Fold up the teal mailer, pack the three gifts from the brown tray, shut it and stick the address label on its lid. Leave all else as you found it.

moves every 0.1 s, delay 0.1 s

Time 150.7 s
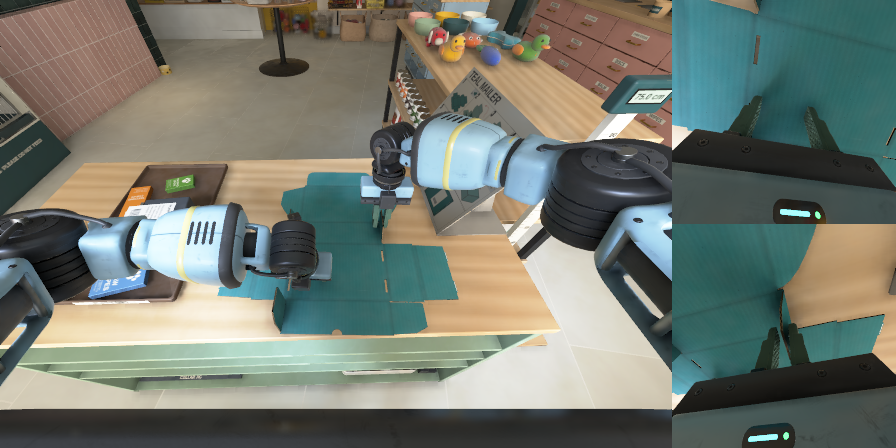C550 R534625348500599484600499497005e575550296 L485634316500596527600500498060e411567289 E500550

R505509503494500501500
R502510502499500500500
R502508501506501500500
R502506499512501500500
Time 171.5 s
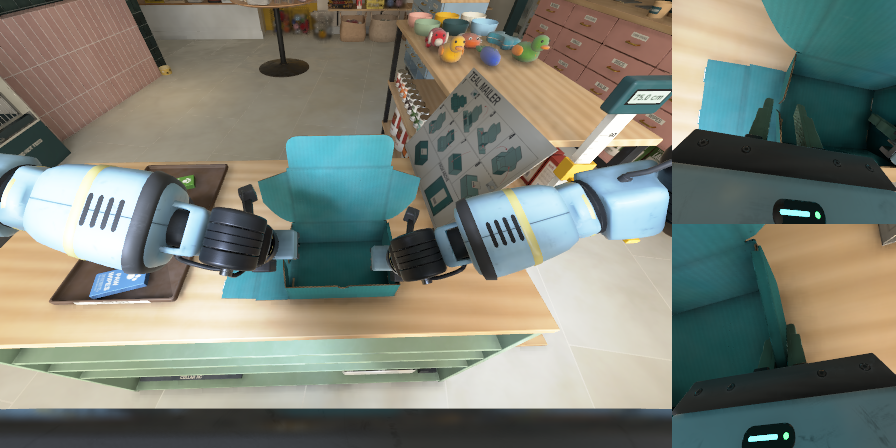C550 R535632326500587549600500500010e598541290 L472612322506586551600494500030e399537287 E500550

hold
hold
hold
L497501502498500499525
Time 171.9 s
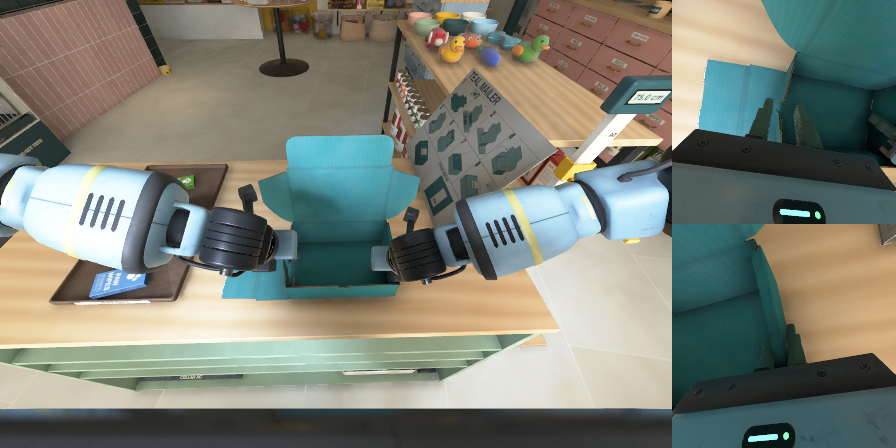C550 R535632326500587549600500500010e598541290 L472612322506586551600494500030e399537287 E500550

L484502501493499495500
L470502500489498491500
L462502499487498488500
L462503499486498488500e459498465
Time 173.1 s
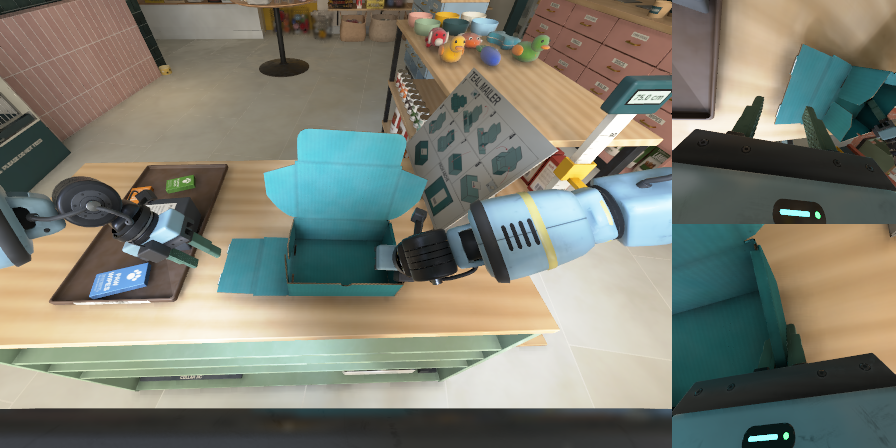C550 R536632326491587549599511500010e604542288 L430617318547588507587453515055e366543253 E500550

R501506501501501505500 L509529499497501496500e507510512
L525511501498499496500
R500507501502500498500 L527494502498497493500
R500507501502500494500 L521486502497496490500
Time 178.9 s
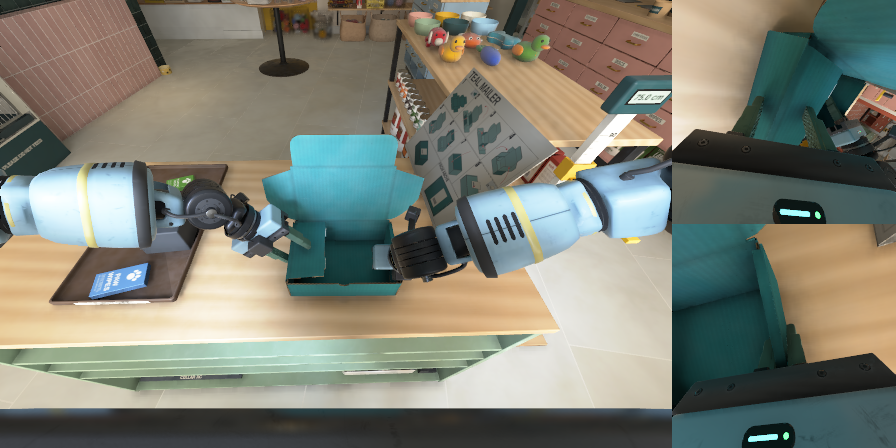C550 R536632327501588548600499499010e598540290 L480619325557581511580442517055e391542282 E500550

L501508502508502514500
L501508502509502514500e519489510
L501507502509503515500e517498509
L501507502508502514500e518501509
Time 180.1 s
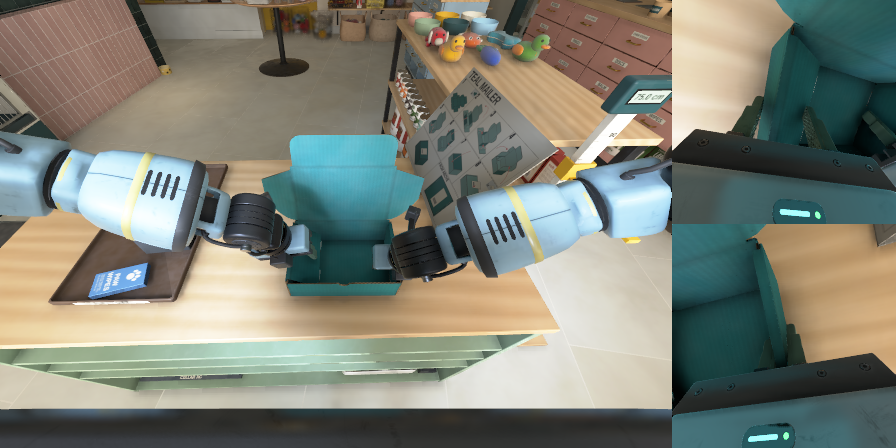C550 R536632326501588548600499499010e598540290 L481625325523593530597476502055e407533290 E500550

L500505502503500505500
L501508503507499510500
L501509504509499512500
L501510504510499512500
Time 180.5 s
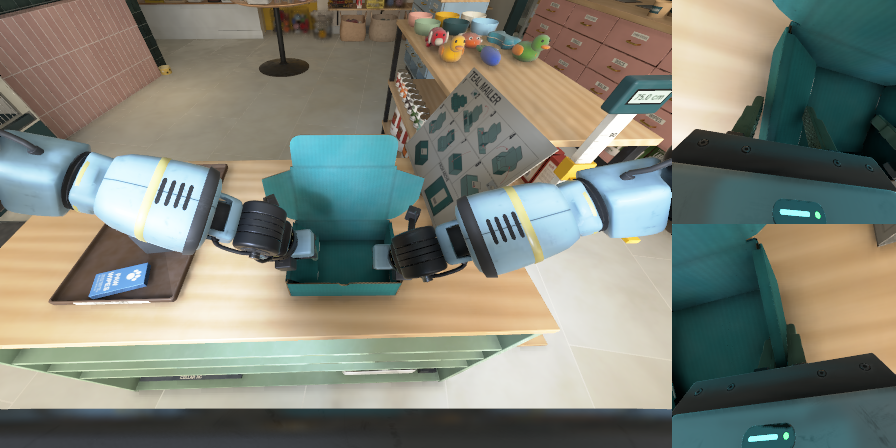C550 R536632327501588548600499499010e598540290 L482627326513592536599485501055e411534292 E500550

L500511504511499511500
L500510504510499510500
L500506503506499507500
hold
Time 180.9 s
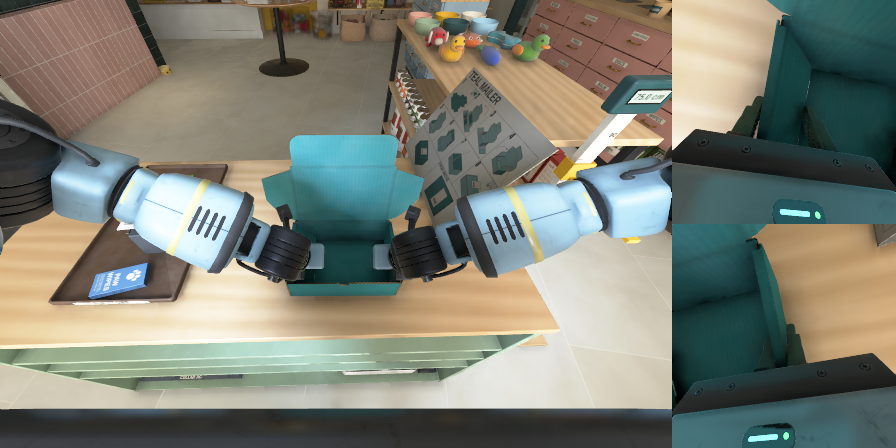C550 R536632326501588548600499499010e598540290 L482631327499587549600501502055e420537295 E500550

hold
L496502501500500500460
L493502501500500500460
L491502501500500500460
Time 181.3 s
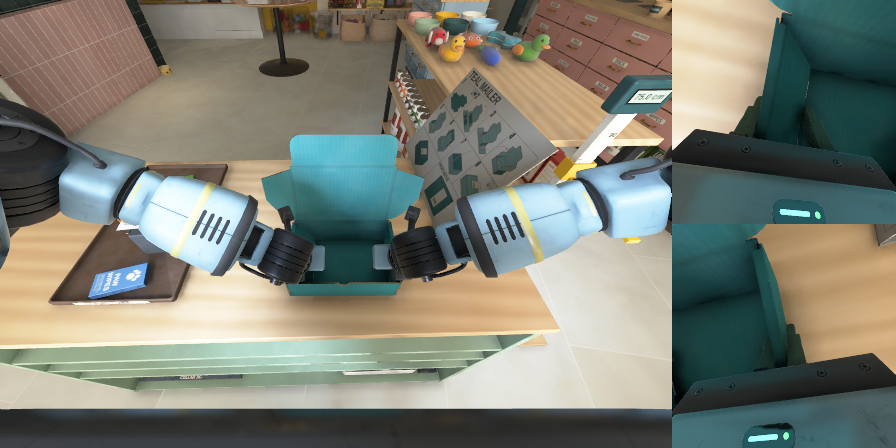C550 R536632326501588548600500499010e598540290 L480631327497587550600502503039e421537295 E500550

L494501501500501500490
L495501501500501500490e492505498
L496502500501501501490e492510498
L496502500501500502491e495507499
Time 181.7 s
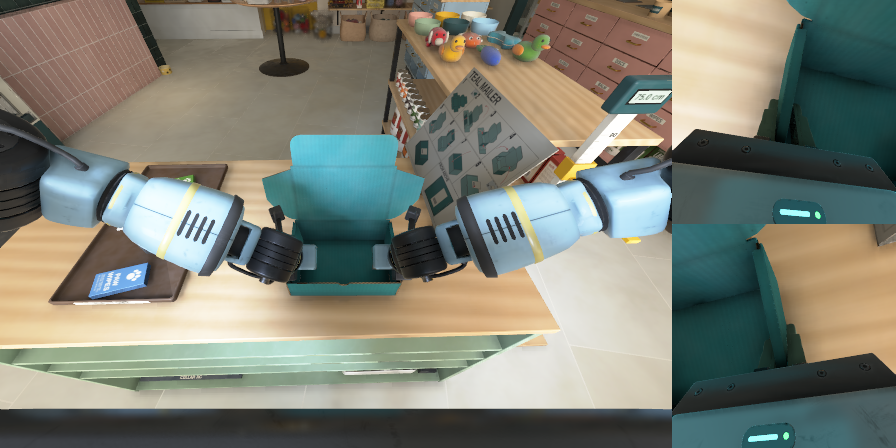C550 R536632327501588548600499499010e598540290 L477631328498587550600500502015e416539294 E500550

L498503501500501502492
L500505501500501501495
L501508501501500501495
L501510501
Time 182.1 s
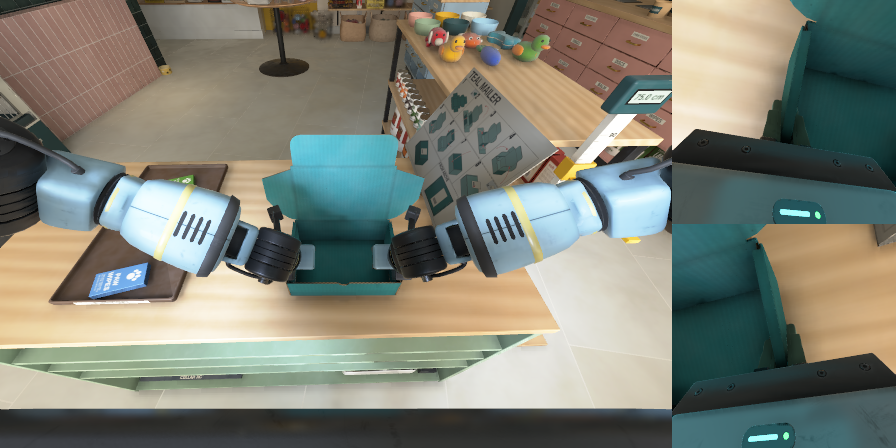C550 R536632327501588548600499499010e598540290 L476631328498587549600501503009e415539294 E500550

L501512501
L501513501
hold
L501513501500501501500
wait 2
L501513501500501501508
hold
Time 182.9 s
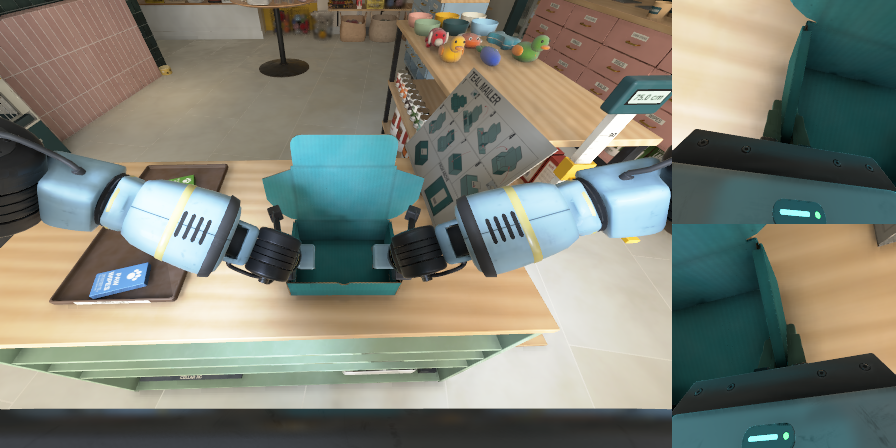C550 R537632327501588548600499499010e598540290 L476631328498587550600501503009e416540294 E500550

hold
hold
hold
L501512501
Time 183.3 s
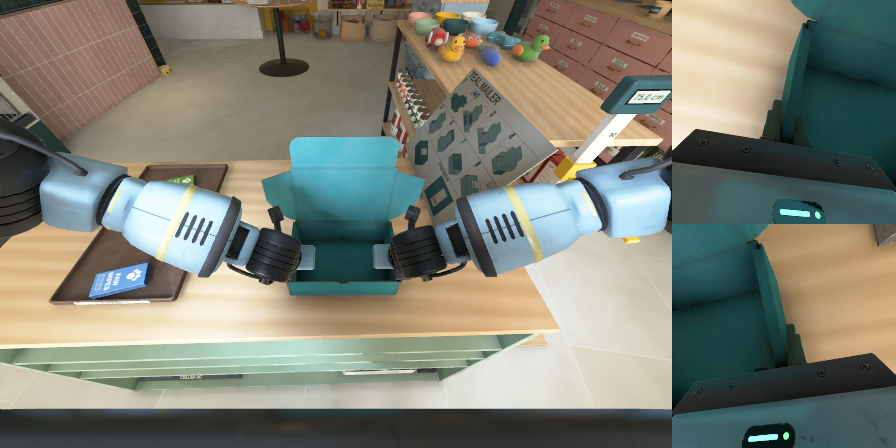C550 R536632327501588548600499499010e598540290 L476632328498587549600501502010e416540294 E500550

L501514501
L501515501
hold
hold
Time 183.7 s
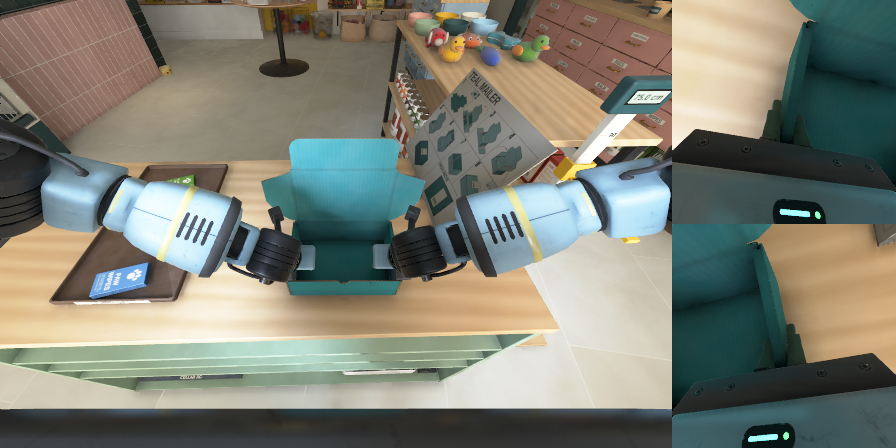C550 R537632327501588548600499499010e598540291 L476632328498587549600501502009e416540294 E500550

R500504500 L500508501
R499501500 L499501500
R498496498 L497495498
R496492494 L495491495
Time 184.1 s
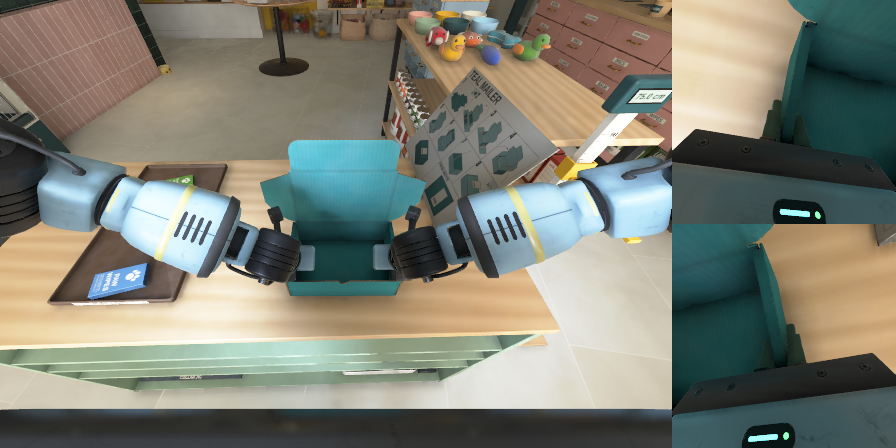C550 R536632326501588548600500499010e598540289 L476632327498587549600502502010e415539293 E500550

R494492489 L493491490501500500500
R493496487 L492495488
R495499492 L494499492
R498500497
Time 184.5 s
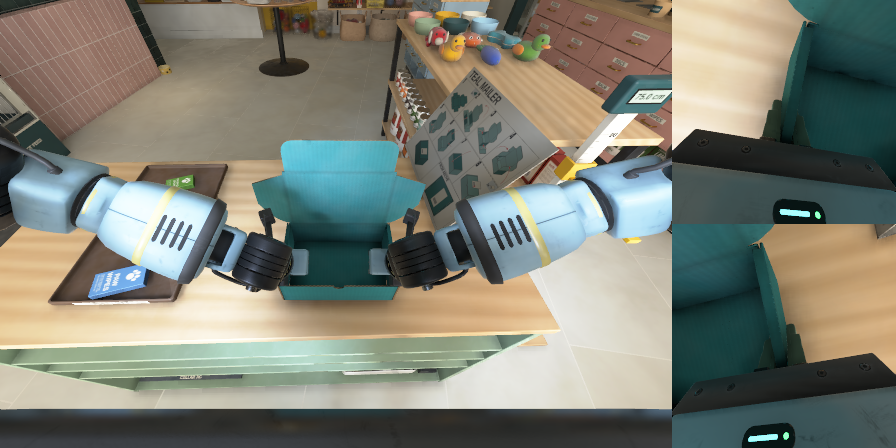C550 R533629322501587549600500499010e597539290 L473629323498587550600501502009e412538292 E500550

hold
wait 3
R500501499 L499500499
hold
hold
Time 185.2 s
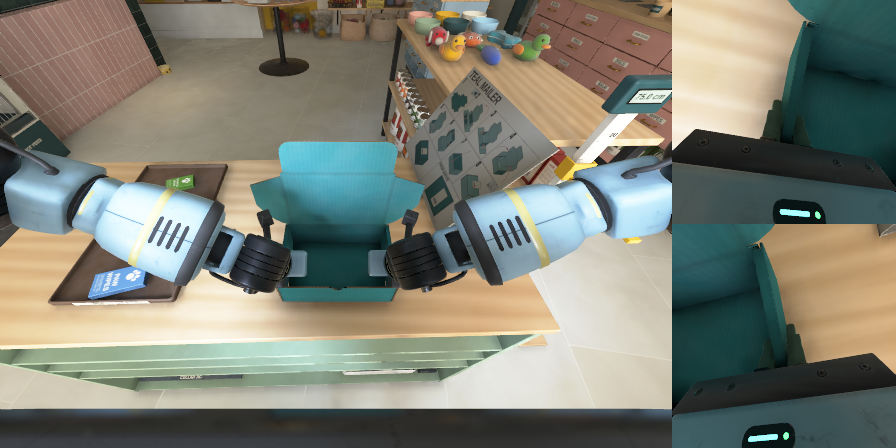C550 R533629321500587549600500499010e597539290 L473629322498587550600501502009e411538292 E500550

hold
B501502501
B502506501
B505511501
R499500500 B507517501
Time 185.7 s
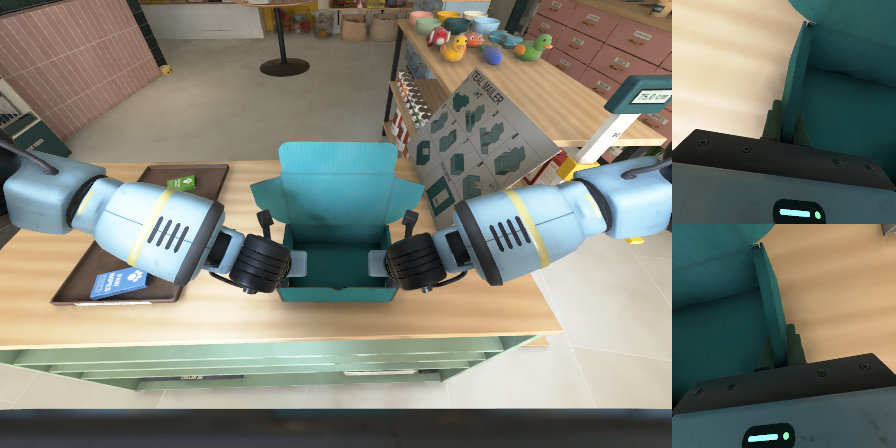C550 R533629321500587549600500499010e597539290 L473629322498587550600501502009e411538292 E500550

B510522502
B512527503
B513530503
B514533503
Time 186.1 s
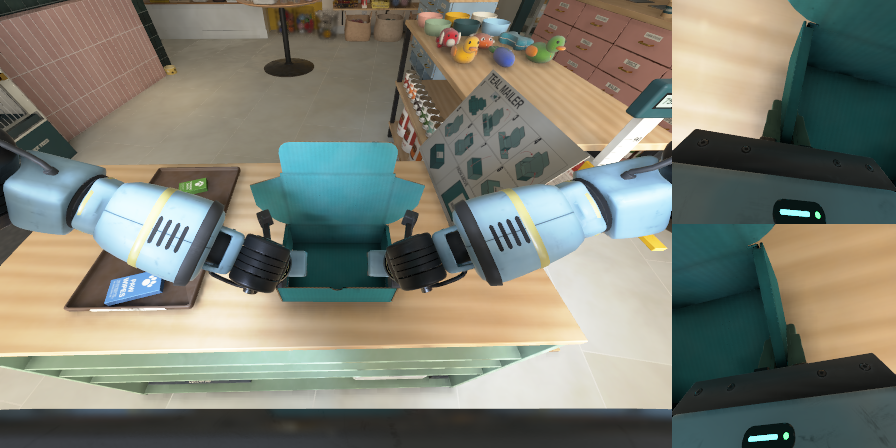C550 R533629321500587549600500499010e599539289 L473629322498587550600501502009e413538291 E500550

B515535504
B515536504
B515535503
B515534503
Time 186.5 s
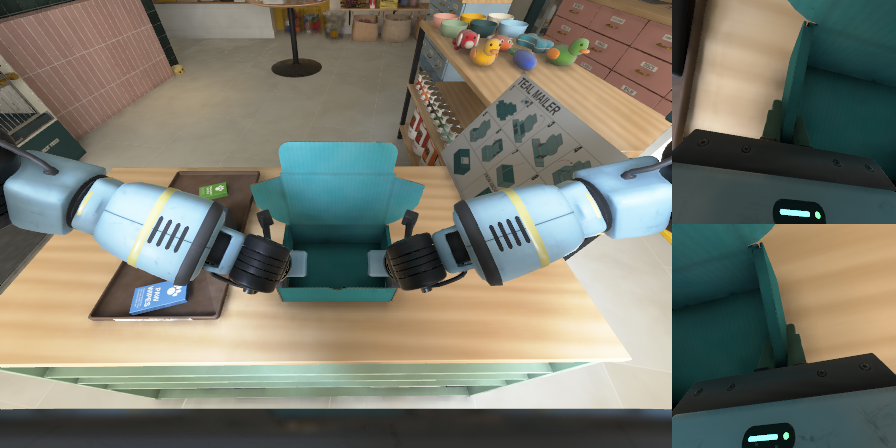C550 R533629321500587549600500499010e599539289 L473629322498587550600501502009e413538291 E500550

B514532503
B512529503
B510525503
B509520502
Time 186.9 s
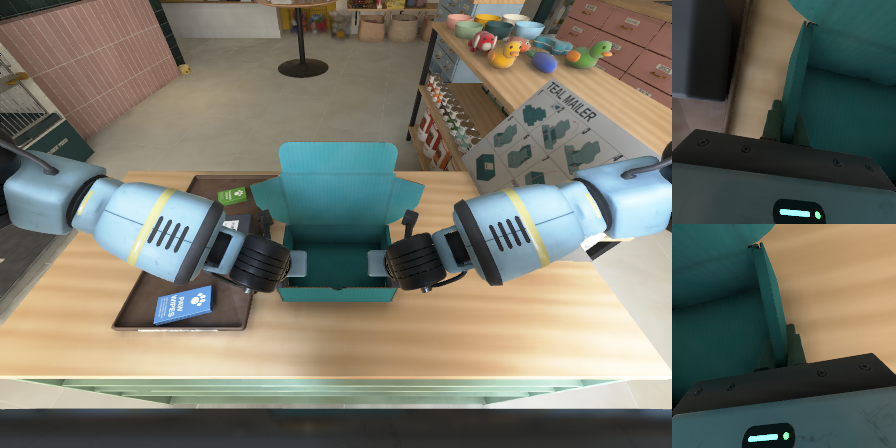C550 R533629321501587549600500499010e599539289 L473629322498587549600501502009e413538291 E500550

B507515501
B504509501
B502504501
hold
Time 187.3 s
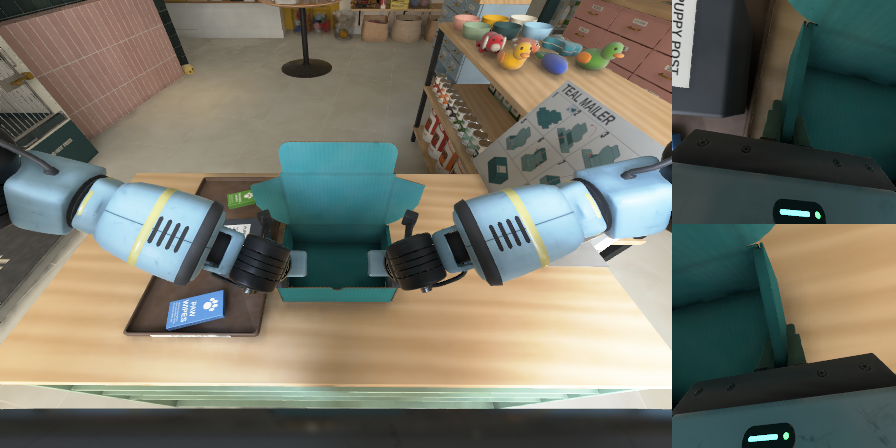C550 R533629321501587548600500499010e598539290 L473629322498587549600501502009e412538291 E500550

hold
hold
hold
R500504500500500500500 L500504500500500500500
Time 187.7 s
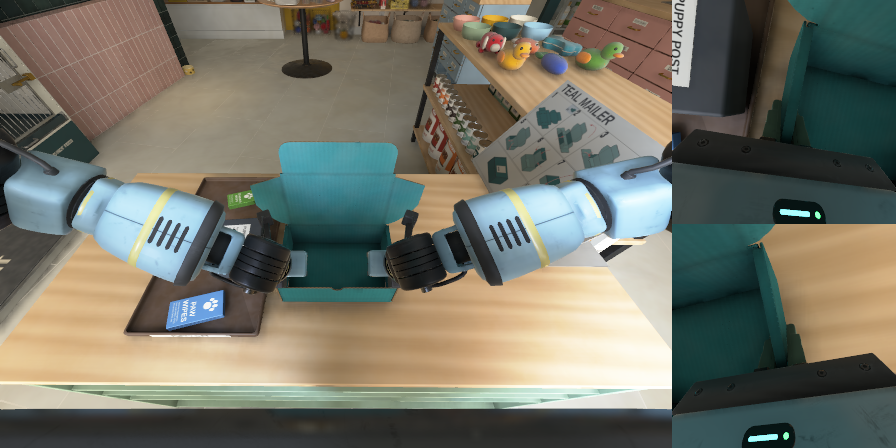C550 R533629321500587549600500499010e597539290 L473629322498587550600501502009e411538292 E500550

R500508500 L500508500
R500509500 L500509500
R500508500 L500508500
R500506500 L500505500
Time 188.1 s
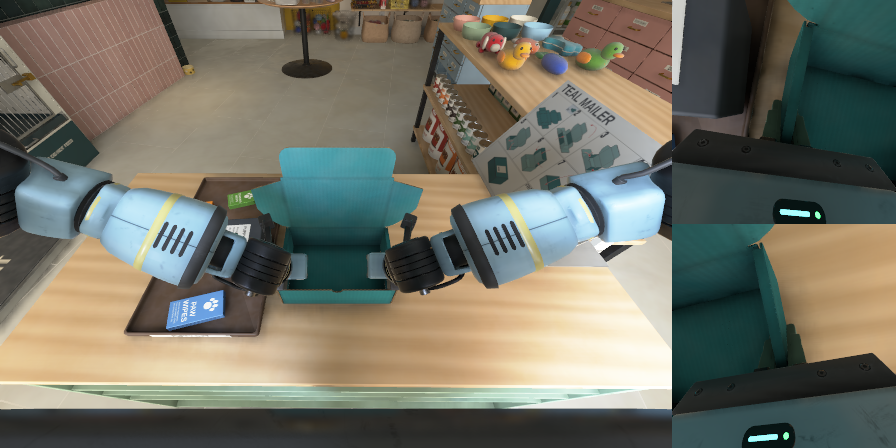C550 R533632322501588548600500499010e596541290 L473632323498587549600501502009e412540292 E500550

hold
hold
R500505500502500500521 L500503500502500500521
hold
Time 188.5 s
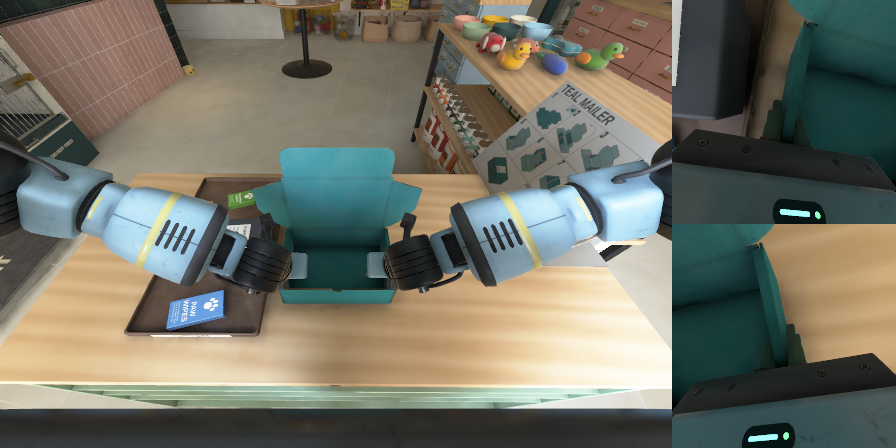C550 R533632322500588547600500499012e596541290 L473632323498588548600501502018e411540292 E500550

hold
L500504499
hold
hold
R501496496499500500500 L500495496499501500500
